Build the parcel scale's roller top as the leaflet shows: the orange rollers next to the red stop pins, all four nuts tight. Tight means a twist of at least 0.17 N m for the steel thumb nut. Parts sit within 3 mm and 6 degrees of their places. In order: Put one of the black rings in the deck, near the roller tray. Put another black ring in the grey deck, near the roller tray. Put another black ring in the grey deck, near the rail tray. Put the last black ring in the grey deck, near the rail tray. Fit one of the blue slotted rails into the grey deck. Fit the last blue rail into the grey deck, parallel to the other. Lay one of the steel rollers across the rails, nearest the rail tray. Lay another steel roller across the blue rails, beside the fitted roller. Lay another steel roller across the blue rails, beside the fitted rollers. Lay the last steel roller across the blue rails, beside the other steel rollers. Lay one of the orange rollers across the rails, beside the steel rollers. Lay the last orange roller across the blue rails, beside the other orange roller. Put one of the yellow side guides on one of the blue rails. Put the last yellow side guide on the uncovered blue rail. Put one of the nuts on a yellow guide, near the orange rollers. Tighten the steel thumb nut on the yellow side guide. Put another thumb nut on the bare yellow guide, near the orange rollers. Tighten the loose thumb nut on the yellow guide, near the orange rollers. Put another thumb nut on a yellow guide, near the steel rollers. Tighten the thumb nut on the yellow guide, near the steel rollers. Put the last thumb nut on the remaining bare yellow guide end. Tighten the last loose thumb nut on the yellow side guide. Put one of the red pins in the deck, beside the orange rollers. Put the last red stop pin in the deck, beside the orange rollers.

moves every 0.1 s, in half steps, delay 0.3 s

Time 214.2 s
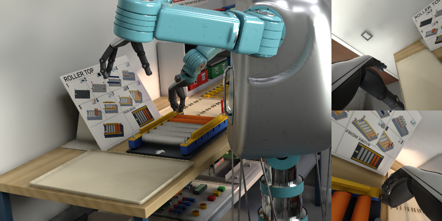C515 R503639771500600500450500587016t515531624i521562625m504562624e576553768 L471572625500600500599500485096t515512623i521394624m504394625e486528548

R498500501500594497500
R499500498500554497500
hold
hold
hold
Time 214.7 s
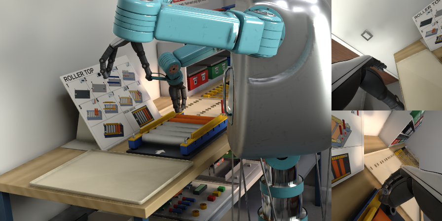C515 R503639772500600500546500589016t515530624i521562625m504562624e559570763 L471572625500600500599500485096t515512623i521394624m504394625e486528548

hold
hold
R502498499500496500500t502511497i499492498m500496499
R504496499500490500500t500502500i500499500m500499500
R503496500500474500500t500499500i500501500m500501500
R503498500500452500500t500499500m500502500
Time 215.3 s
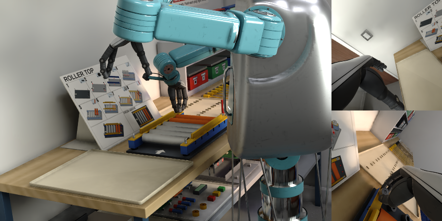C515 R503639772500600500547500588017t515530624i521562625m504562624e559570763 L471572625500600500599500485096t515512623i521394624m504394625e486528548

R501498502500424500500t500499499i500501499m500502499
R501498502500404500500t499498500i500502500m500503500
R500500500500392500500t499497500i500503500
R502500499500390500500m500502500
R502500499500390500500
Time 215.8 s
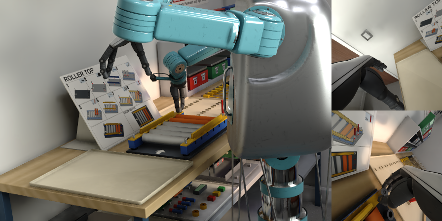C515 R503638772500600500506500600022t515527624i522564625m504564624e565565766 L471572625500600500599500485096t515512623i521394624m504394625e486528548

R502500499498392501500i500502500m500501500
R500498500498400501500m500502501
R501498502497412500500
R501500502499426498500
R500498503500450503500
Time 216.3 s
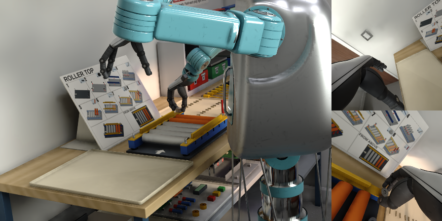C515 R504638771500600501421500561028t515525624i522568625m504567624e579547768 L471572625500600500599500485096t515512623i521394624m504394625e486528548

R498498501500470503500
R500500500500478500500
R500502500499478498500
R500500500500478500500
R500500500500478500500
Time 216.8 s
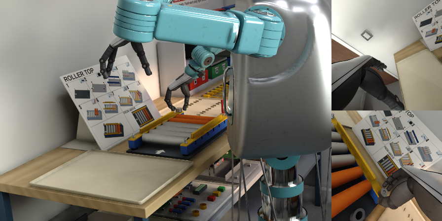C515 R504638771500600500401500515029t515525624i522569625m504568625e581542768 L471572625500600500599500485096t515512623i521394624m504394625e486528548

R501500502500478500500
R500500503500478500500
R497500500500478500500
R499500498500474500500
R502500499500462500500
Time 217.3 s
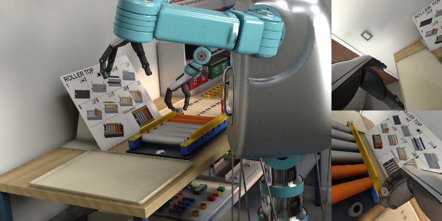C515 R504638772501600500400501496029t515525624i522569625m504568625e579540768 L471572625500600500599500485096t515512623i521394624m504394625e486528548

R502500499500448500500
R499500498498440501500
R499500498500430500500
R500500500501412502500
R500500500500396500500
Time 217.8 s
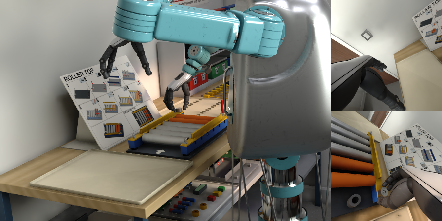C515 R504638772501600500407501463029t515525624i522569625m504568625e579546768 L471572625500600500599500485096t515512623i521394624m504394625e486528548

R500502500500390500500
R501502502502390499500e409562479
R501502502503390498500
R500500500503390498500
R502500499503388498500e411512472
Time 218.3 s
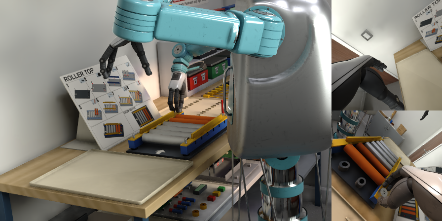C515 R504638771499600499468499405029t515525624i522569625m504568625e568562767 L471572625500600500599500485096t515512623i521394624m504394625e486528548

R501500502502408499500
R500498503502452499500
R501502502503486498500
hold
hold
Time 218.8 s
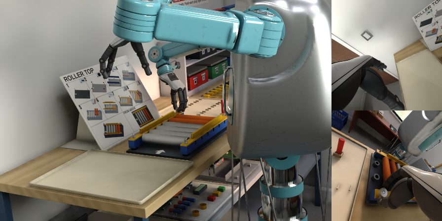C515 R504638771499600499555500417029t515525624i522569625m504568625e545569760 L471572625500600500599500485096t515512623i521394624m504394625e486528548

R498500501500502500500t500503500i500498500m500498500
R498500501500506500500t500505500i500495500m500495500
R500500500500510500500t500505500i500495500
R500500500500514500500t500505500i500495500m500495500
R500500500500530500500t501505499i499497499m501499500
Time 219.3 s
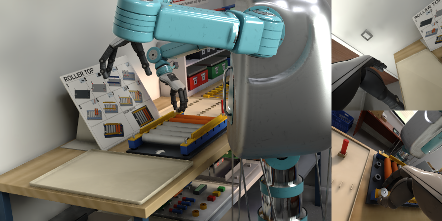C515 R504638772500600500555500417026t515526624i522568625m504567625e545569759 L471572625500600500599500485096t515512623i521394624m504394625e486528548

R500500500500550500500t502514496i499491497m501497499
R502500499500574500500t503522492i499486495m500495497
R502500499500596500500
R500500497498606501500t503523492i499484495m500493498
R499498498498610501500m501493498
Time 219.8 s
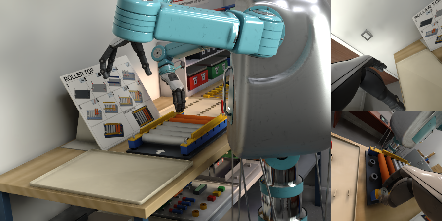C515 R504638772500600500528500404018t515530624i521563625m504562625e549568761 L471572625500600500599500485096t515512623i521394624m504394625e486528548

R499498498498610501500
R499498498500608503500t504522493i499486495m500495498
R499498498501604502500t504519494i499488496
R500500500500598500500t503517495i498490497m500496499
R500500500498574501500t503515496i498491497m501497499
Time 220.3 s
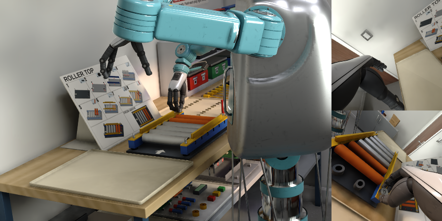C515 R504638772501600500438501422016t514531624i522562625m504561625e571559767 L471572625500600500599500485096t515512623i521394624m504394625e486528548

R498498501500544503500t503514496i499491497
R498500501500528500500t503512497i500492498m500497499
R498500501500522500500t503508498i500495498m500499499
R500500500500522500500t502508498
R500500500500522500500
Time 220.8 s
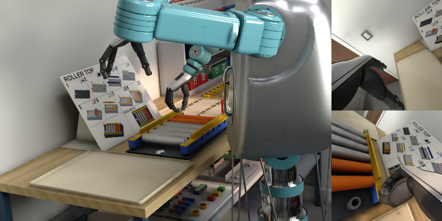C515 R504638771500600500403500477017t514530624i521563625m504562625e580544768 L471572625500600500599500485096t515512623i521394624m504394625e486528548

R500500500500522500500t502509497i499493498e500492500
R500500500500522500500t502512497i499491498m500497499
R500500500500522500500t502513496i499490497m500496499
R500500500500522500500t502515496i499490497
R500500500500528500500t503514496
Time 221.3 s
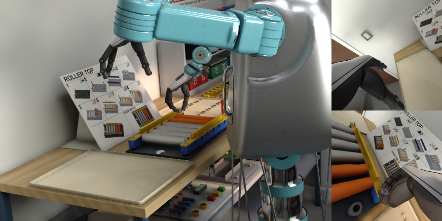C515 R504638772501600500400501496018t515530624i522563625m504562625e579541768 L471572625500600500599500485096t515512623i521394624m504394625e486528548

R500500500500536500500
R498500501500542500500t503513496i499491497
R498500501500544500500e508514501
R498498501500544500500t502512497m500497499
R498498501500560500500
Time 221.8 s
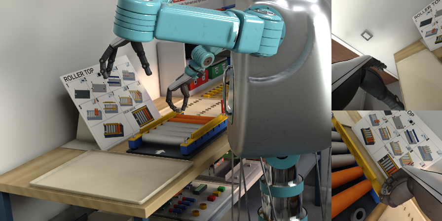C515 R504638771501600500402501522017t515531624i522563625m504562625e581542768 L471572625500600500599500485096t515512623i521394624m504394625e486528548

R500500500500586500500t502513496
R500500500501602502500
R498500501501608502500t503515496i499490497
R498500501500610500500t503517495i499489497m501496499
R500498503499610498500t503518494m501496498e432562489
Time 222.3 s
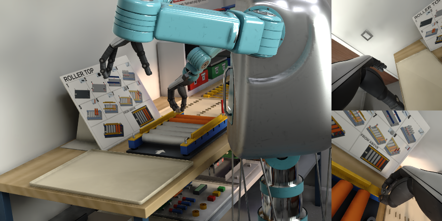C515 R504638771500600500431500573017t515530624i522563625m504561625e580547768 L471572625500600500599500485096t515512623i521394624m504394625e486528548

R501498502500610497500
R500500500502610499500t503517495
R500500500502582499500t503516495
R500498500499540498500i499490497m500497499
hold
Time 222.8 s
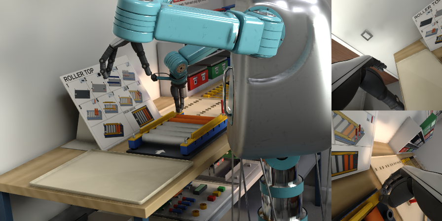C515 R504638772500600500523500597017t515530624i522562625m504561625e565562766 L471572625500600500599500485096t515512623i521394624m504394625e486528548

Rt503510497i499493497m500498499
hold
Rt502507498i499495498m500498499
R500500500500496500500t500502500i500498500m500499500
R500500500500488500500t499500500i500500501m500501500
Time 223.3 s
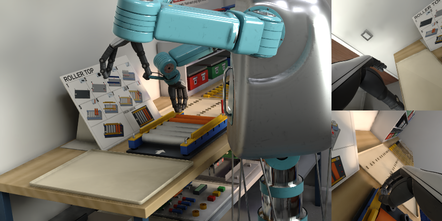C515 R504638772500600500548500588017t515530624i521563625m504562625e558567764 L471572625500600500599500485096t515512623i521394624m504394625e486528548

R500500500500472500500t500499500i500501500m500502500
R500502500500450500500t500499500i500502500m500502500
R501502502500422500500t500498500i500502500m500503500
R502500499500400500500t500496500i500505500m500505500
R502500499500392500500t500496500i500504500
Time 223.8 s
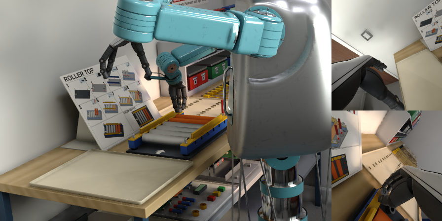C515 R503638772500600500529500596022t515528624i521565626m504564625e562565765 L471572625500600500599500485096t515512623i521394624m504394625e486528548

R502500499498390501500t500498500i500502500
R500500500498388501500
R502498499498392501500t501501500
R502498499498406501500
R500500500498418501500
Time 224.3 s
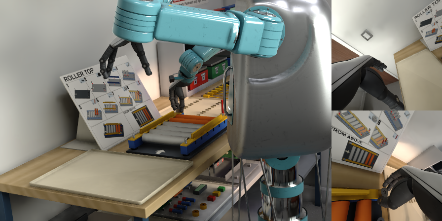C515 R503639772500600500448500585030t515524624i521569626m504569625e575554768 L471572625500600500599500485096t515512623i521394624m504394625e486528548

R500500500500430500500
R500500503500448500500
R500498503498466501500
R500500500498474501500
R500500500500474500500
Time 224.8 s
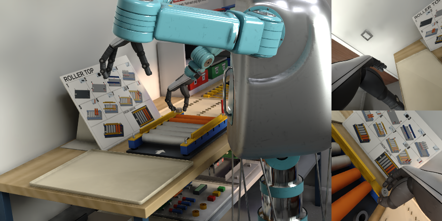C515 R504639771501600501403501525029t515525624i521569626m504569625e582543768 L471572625500600500599500485096t515512623i521394624m504394625e486528548

R500500500500474500500
R500500503500476500500
R500500500500476500500
R499500498500474500500
R500500500500468500500
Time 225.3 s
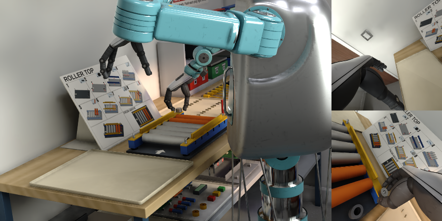C515 R504638771500600500400500500029t515525624i521569626m504569625e580542768 L471572625500600500599500485096t515512623i521394624m504394625e486528548

R500500500500454500500
R499500498500444500500
R499500498500442503500
R500500497500428500500
R500500500500408500500
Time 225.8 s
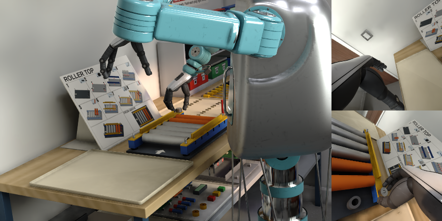C515 R504638772501600500405501469029t515525624i521569626m504569625e580545768 L471572625500600500599500485096t515512623i521394624m504394625e486528548

R500500500500394500500e436566491
R501502502502390499500
R500500500502390499500
R500502500502390499500e401540472
R500502500502390499500
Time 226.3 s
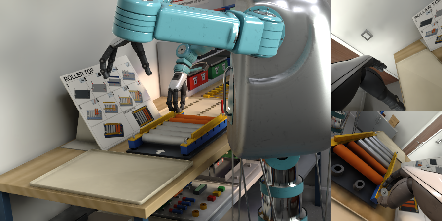C515 R504638771499600499454499411029t515525624i521569626m504569625e571558768 L471572625500600500599500485096t515512623i521394624m504394625e486528548

R500500503503390498500
R501500502503416498500
R500500503503460498500
hold
R501502502502498499500
